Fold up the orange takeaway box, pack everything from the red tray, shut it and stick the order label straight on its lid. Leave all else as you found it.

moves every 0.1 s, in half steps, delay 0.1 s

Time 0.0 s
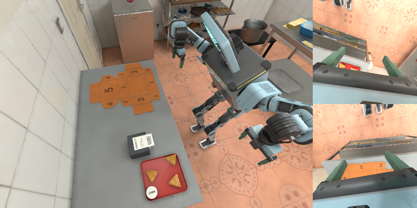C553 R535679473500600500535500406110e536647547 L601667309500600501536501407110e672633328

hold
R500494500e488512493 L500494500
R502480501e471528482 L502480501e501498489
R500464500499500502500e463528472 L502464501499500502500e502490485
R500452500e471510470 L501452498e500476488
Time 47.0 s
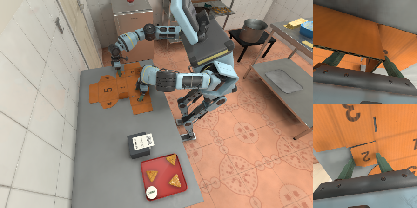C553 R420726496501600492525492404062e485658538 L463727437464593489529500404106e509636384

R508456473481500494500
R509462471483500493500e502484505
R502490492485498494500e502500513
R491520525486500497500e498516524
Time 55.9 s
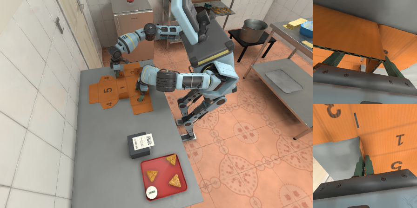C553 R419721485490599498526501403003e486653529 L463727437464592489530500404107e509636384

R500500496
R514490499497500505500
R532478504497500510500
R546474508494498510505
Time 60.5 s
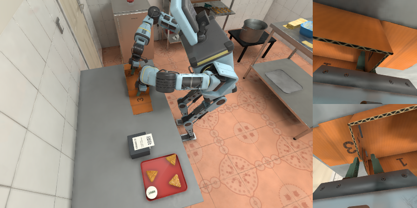C553 R447716493467594491525500403042e493638564 L461727438464593490525500403003e509636384

R500464590501500466500
R485502613499500465500
R477526618499498469500
R477554606498498476500e510542540
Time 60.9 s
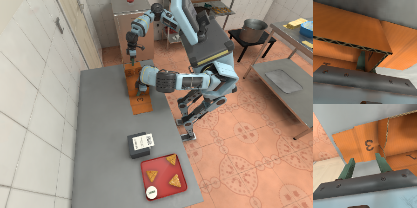C553 R447710514491599492524495403060e499637575 L461727438464593491525500403003e509636384

R480568585499500481500
R488550550
R495520518
R497502501500500500500
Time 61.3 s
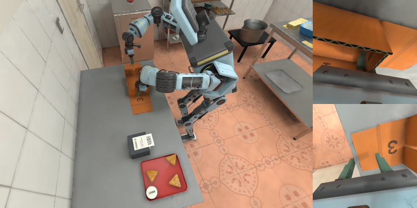C553 R444721529502600491524491403060e500645581 L461727438464593491524500403003e509636384

hold
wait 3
R498500499
hold
R498500499
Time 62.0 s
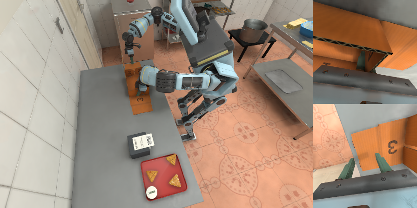C553 R444721529502600491524491403060e500645581 L461727438464593491525500403003e509636384

hold
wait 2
R497526501 L499522502
R496550500 L499524502
R496550500
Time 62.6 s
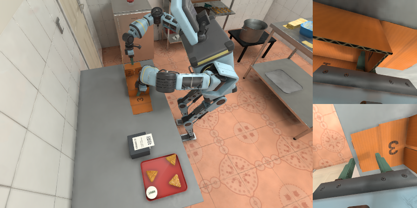C553 R444724528502600491524491403060e500646581 L461727438464593491524500403003e509636384

R497534498
R501518487
R505508475e493494487
R505506475
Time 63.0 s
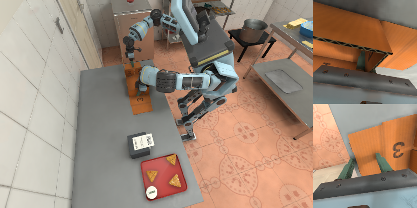C553 R444729527501600492524492403062e498649580 L461727438464593491524500403003e509637384

R502502485
R501496487
R502490485
R504472481488500498500
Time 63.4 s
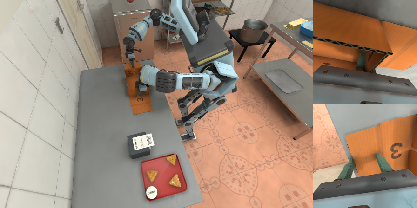C553 R444729526502600493523493403063e498648579 L461727438464593491524500403003e509636384

R504456477482500495500
R506450469480498495506
R507452463481498496500
R509458455480498495500
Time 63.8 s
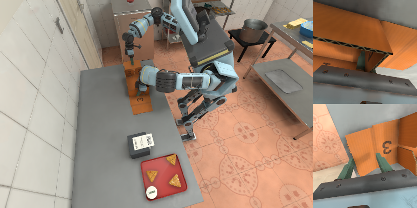C553 R445719524503599485523485404063e499647581 L461727438464593490524500403003e509636384

R509468455481498494500e503496499
R504498481e503506506
R494530515490498497500e506518515
R490548531
